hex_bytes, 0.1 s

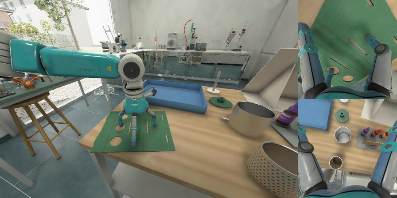R 364 21 166, 11 87 48, 60 33 -73, 126, tips 0 -105 99, 104 0 100, 0 104 100, -104 0 100. L -42 276 281, 2 100 -1, 100 -2 -3, 113, tips 0 63 123, 96 0 109, 0 -64 123, -93 0 111. Base. Head 13 30. Camera 288, 0 50 87, 100 0 0

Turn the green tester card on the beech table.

8008008008008008000008008008008008008008008008008008008008068087FC8058028471C8800800800800800800800800800800800800800800800800800
